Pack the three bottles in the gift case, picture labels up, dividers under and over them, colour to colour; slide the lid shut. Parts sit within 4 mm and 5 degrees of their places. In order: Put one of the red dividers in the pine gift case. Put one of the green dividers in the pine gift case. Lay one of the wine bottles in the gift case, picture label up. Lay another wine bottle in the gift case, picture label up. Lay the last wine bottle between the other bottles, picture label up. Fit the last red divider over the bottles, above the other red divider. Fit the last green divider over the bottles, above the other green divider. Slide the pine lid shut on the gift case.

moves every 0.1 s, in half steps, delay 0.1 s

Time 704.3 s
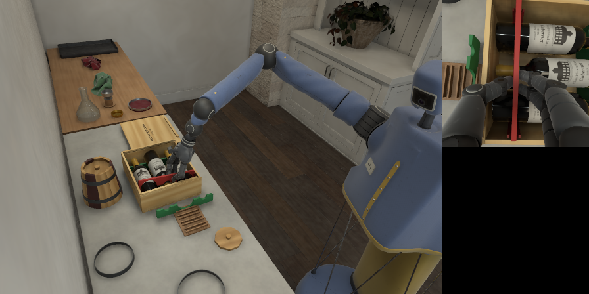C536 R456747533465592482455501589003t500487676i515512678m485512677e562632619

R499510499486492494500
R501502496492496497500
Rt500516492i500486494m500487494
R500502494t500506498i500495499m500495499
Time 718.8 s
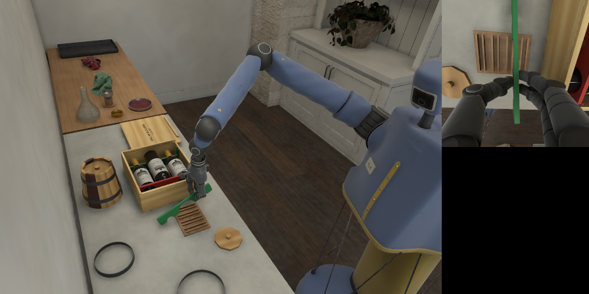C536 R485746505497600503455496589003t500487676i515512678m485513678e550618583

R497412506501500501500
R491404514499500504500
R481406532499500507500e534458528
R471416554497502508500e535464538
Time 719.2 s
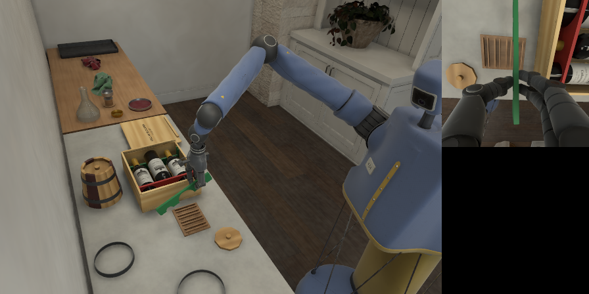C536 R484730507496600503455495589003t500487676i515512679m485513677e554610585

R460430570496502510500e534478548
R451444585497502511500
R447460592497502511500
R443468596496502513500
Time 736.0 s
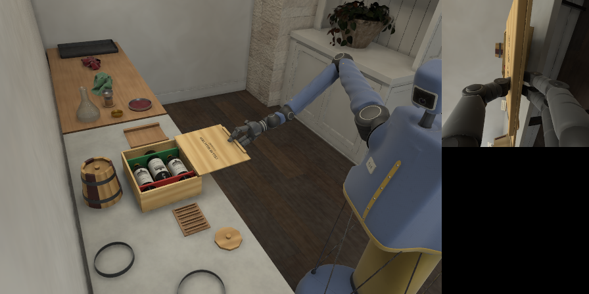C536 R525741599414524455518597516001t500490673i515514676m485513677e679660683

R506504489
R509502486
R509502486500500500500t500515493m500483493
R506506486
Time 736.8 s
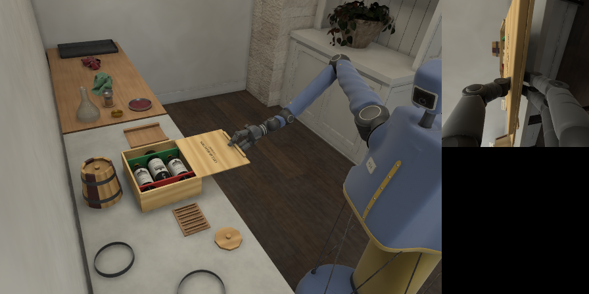C536 R525746596415525454521597513000t500490673i515513676m485513677e676662683

R459502487
R448502478500500503500
R442502473497500506500
R445500473496500507500
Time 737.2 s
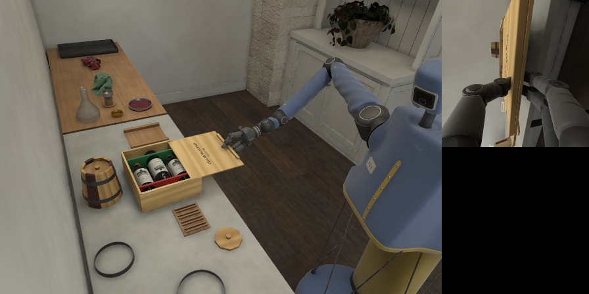C536 R515747593415524454521597513000t500490673i515513676m485513677e668667684

R465502481497502506500
R487502490499502504500
R497504497
hold
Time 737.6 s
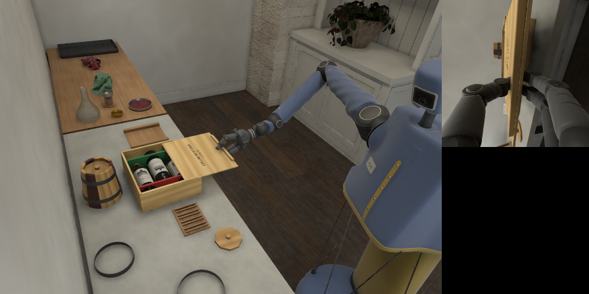C536 R509748590414520454517598511000t500490673i515513676m485512676e660672683

R497502497
hold
hold
hold
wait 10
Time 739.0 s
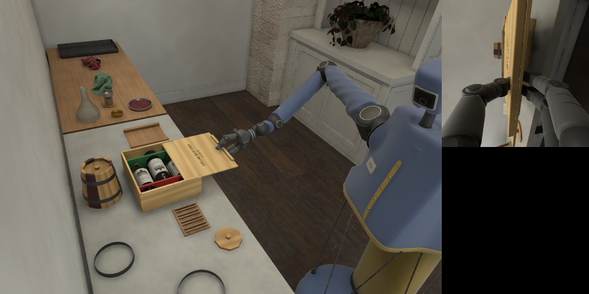C536 R509748590414520454517598511000t500490673i515513676m485512676e660672683

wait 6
R496500496
R494498494
R485496490499500501500
R472494483
R459494476
R452494471
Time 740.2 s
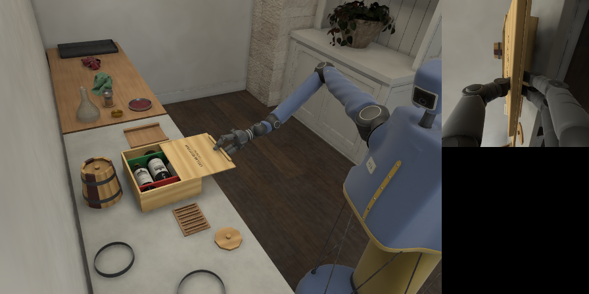C536 R505748588414520453517598510000t500490673i515513676m485512676e657674683

R448496470
R446498469500500503500
R448498467
R446500469
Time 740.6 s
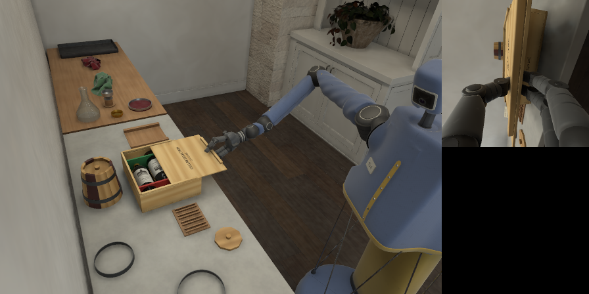C536 R494747582414520453517598510000t500490673i515513676m485512676e647679681

R442500467499502501500
R444502469
R446502469e444522483
R449502471500500503500
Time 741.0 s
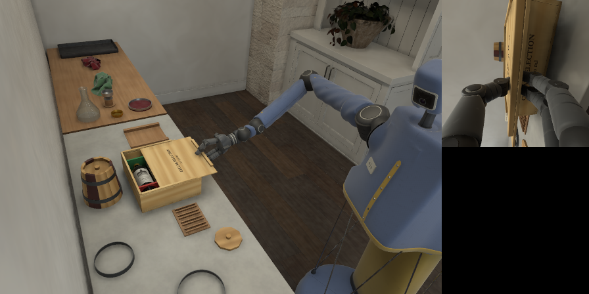C536 R482747576414519453516598510000t500489673i515512676m485512676e637685679

R461502477
R475504483
R489502491t500517492i500487495
hold
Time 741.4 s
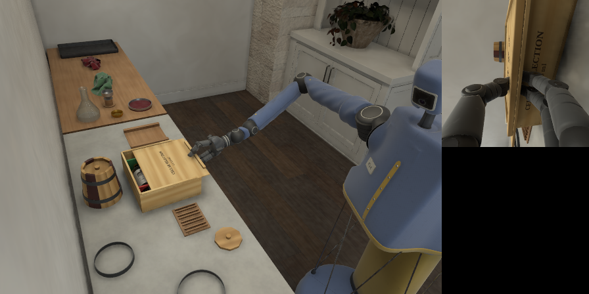C536 R475747572414518453516598510000t500489673i515512676m485512676e628688676

hold
hold
R501496499
hold
hold
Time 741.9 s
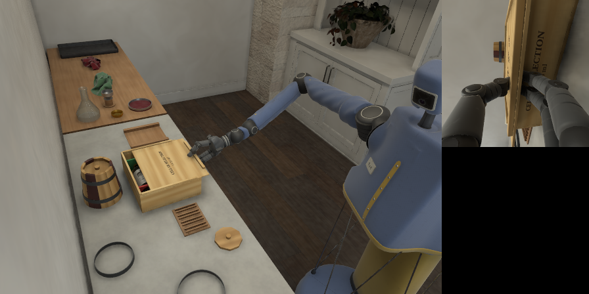C536 R474747572414519453516598510001t500489673i515512676m485512676e628688676

hold
hold
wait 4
R501496499500500500500t500513494i500490496m500488495
Rt500504498i500496499m500496498
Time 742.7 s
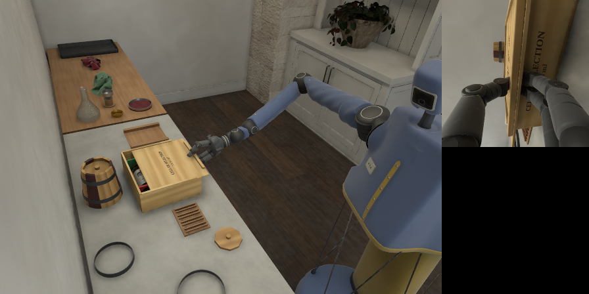C536 R474747572414519453516598510001t500489674i515512676m485512676e628688676

Rt500499500i500501500m500501500
Rt500498500i500502500m500502500
Rt500497500i500503500m500503500
Rt500496500i500504500m500504500
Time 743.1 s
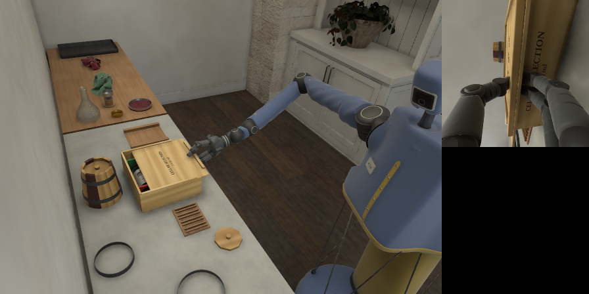C536 R474747572414519453516598510005t500486674i515514676m485514677e628688676

Rt500488502i500510501m500511501
Rt500489502i500510501
R503496497t500491502i500508501m500508501
hold
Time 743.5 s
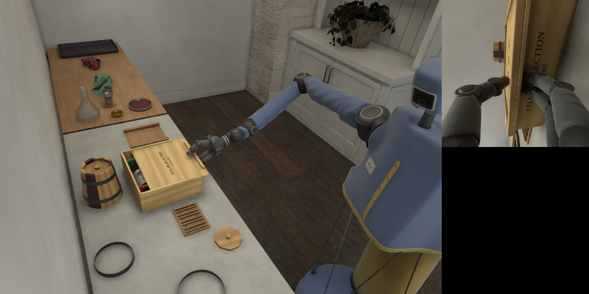C536 R474747572414519453516598510025t500476676i515524677m485524678e628688676

R504496499499500501500t500497501
R507492501494502508500m500501500
R511488506491504514500
R527490513491502511500
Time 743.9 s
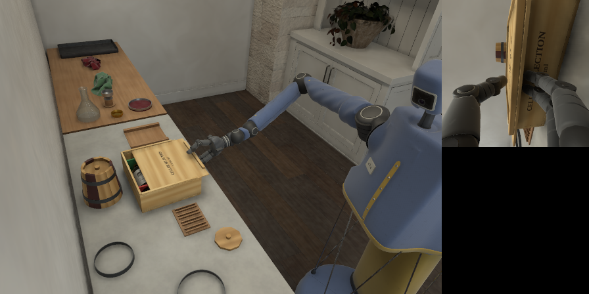C536 R475746572413514454512599507031t500472677i515526678m485526678e628689676

R541492519
R549490524
R548484523
R535466516
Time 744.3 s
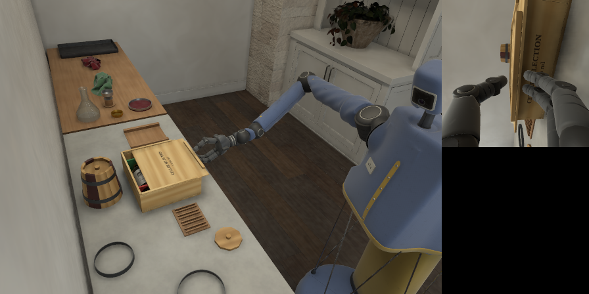C536 R483745577412510454509599504031t500472677i515526678m485526678e634687678

R516448504
R499438496
R490444493
R493464493
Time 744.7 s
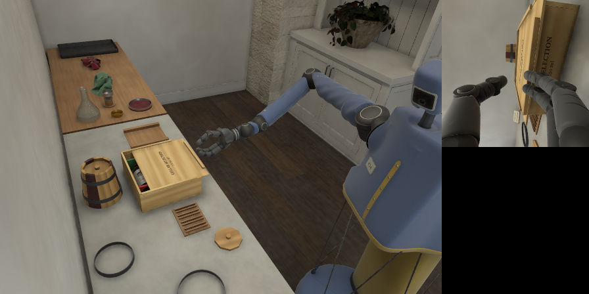C536 R485734578412510454509599504031t500472677i515526678m485526678e641683680

hold
hold
R486496489
R470498479
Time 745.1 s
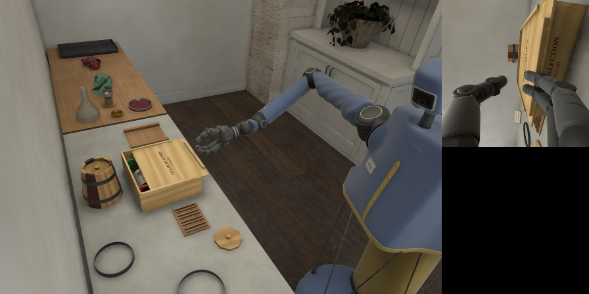C536 R485732578412510454509599504031t500472677i515526678m485526678e641682680

R472506480
R483512489501502501500
R492508494
R490504493i500503501m500502501
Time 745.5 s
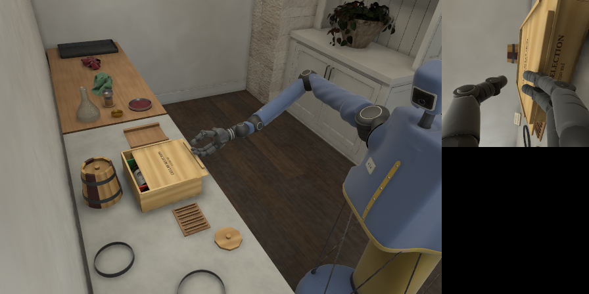C536 R479734574412510454509600505029t500472677i515524677m485524677e635685678

R483502489m500504502
R476502484i500505502m500505502
R473502484
R475502486i500506502m500506501
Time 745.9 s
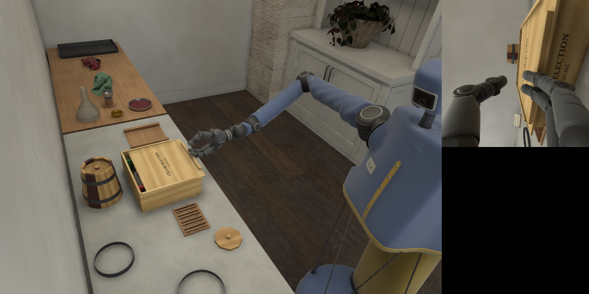C536 R475734572412510454509600505029t500472677i515523677m485523678e632687677

R482502487i500507502m500507502
R487502490m500508502
R493502496i500508502
R497502497i500508502m500509502
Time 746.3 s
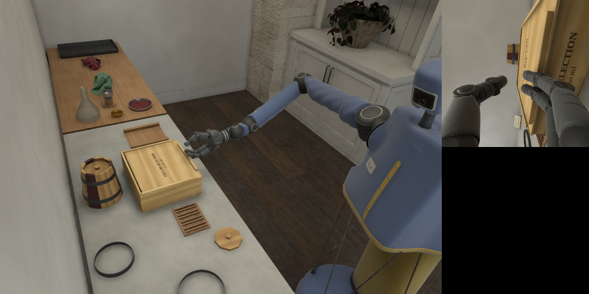C536 R472734571412510454509600505029t500472677i515524678m485523678e628688676

R500502497500500500500i500509502
Rm500510502
Ri500509502
R500504497i500509502
Ri500510502m500510502
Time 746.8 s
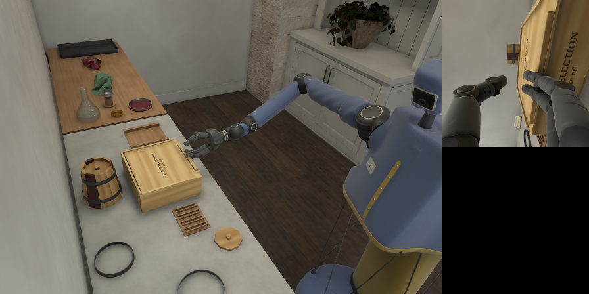C536 R471733570412510454509599505031t500472677i515525678m485525678e628688675

hold
Rm500511502
Ri500510501m500511501
R497506497
R496506496i500510502
R493506493i500511502m500511502e487500496
R490506493
R490506493
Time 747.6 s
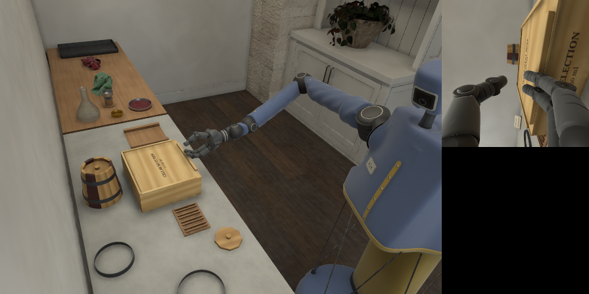C536 R471733570412510454509599505031t500472677i515526678m485526677e627688675

R492508491m500511503
R501498499
Ri500511503
hold
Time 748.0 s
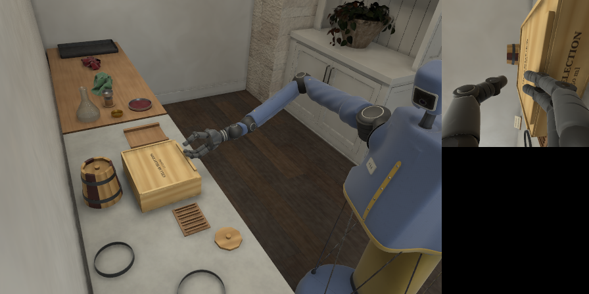C536 R470733570412511455510599505034t500472677i515528678m485528678e626688675

Ri500507502
R500502494i500506501m500507501
Ri500505501m500506501
Ri500504501m500505501
Ri500503501m500504501
Ri500502501
Ri500502501m500503501
Rt500497500i500505500m500506500
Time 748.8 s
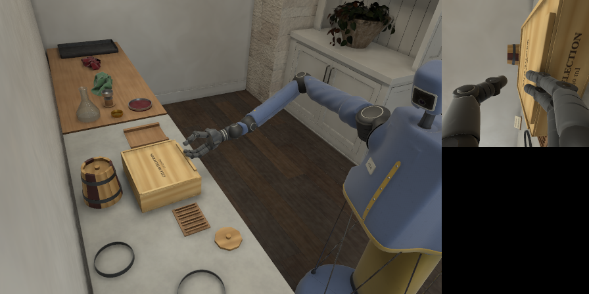C536 R470732570412511455509599505035t500472677i515529679m485529679e627688675

R504498499t500489500i500514500m500515500
R510492501500500500500t500481500i500525499m500526499
R527478510501500496500i500526499m500527499
R541464519504500490500i500523499m500524498
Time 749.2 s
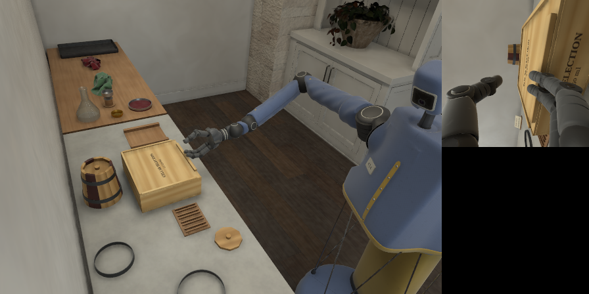C536 R471731571412511455510599505059t500459677i515540678m485540678e627687676

R555442524509498483500i500511499m500512499
R565426529513498476500t500499500i500495500m500495500
R568424532516498473500i500490501m500489501
R561428530514498472500i500490501m500489501
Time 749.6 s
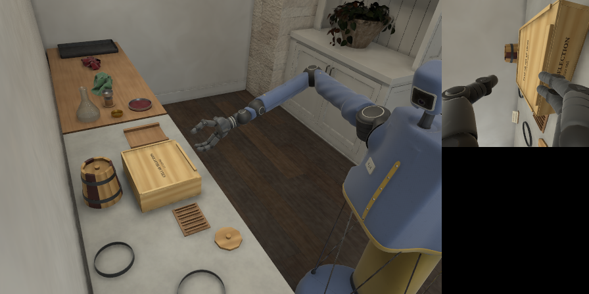C536 R483720576414526456523597512079t500453677i515554678m485554677e641679680

R547446524513498476500i500494500
R531464514509500483500
R516480507504500490500
R507490501
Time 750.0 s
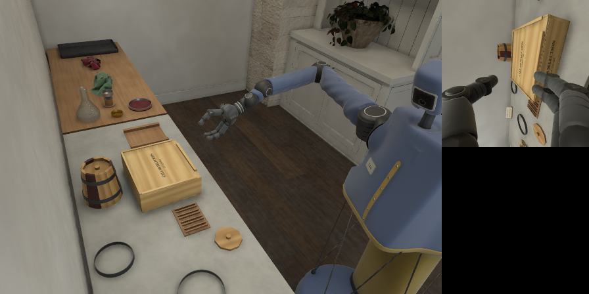C536 R492711581419541458536591518071t500453677i515546678m485546678e650673682

hold
hold
hold
hold
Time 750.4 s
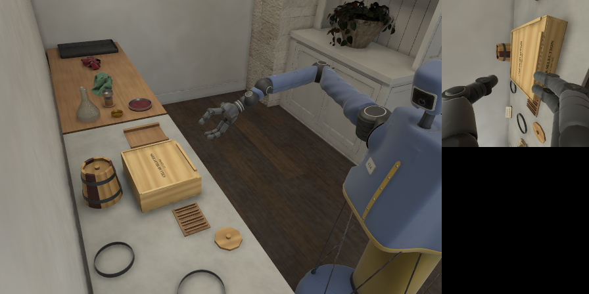C536 R492710582420542458537591519071t500453677i515546678m485546678e650673682

hold
hold
hold
hold
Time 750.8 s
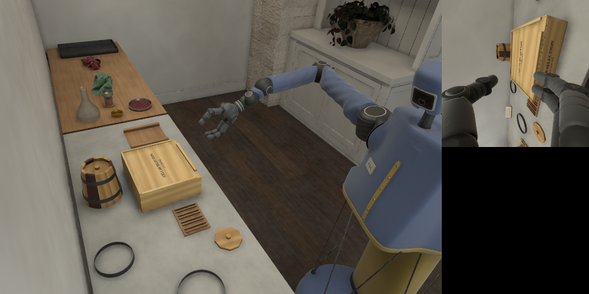C536 R492710582420542458537591519071t500453677i515546678m485546678e650673682

hold
hold
hold
hold
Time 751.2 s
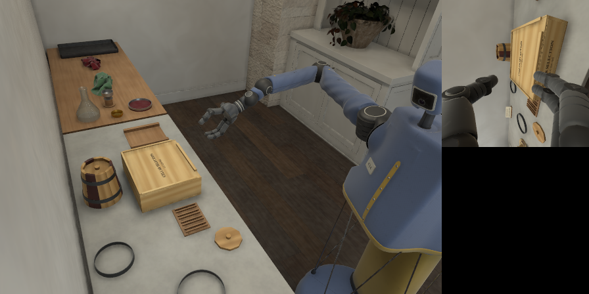C536 R492710582420542458537591519071t500453677i515546678m485546678e650673682

done
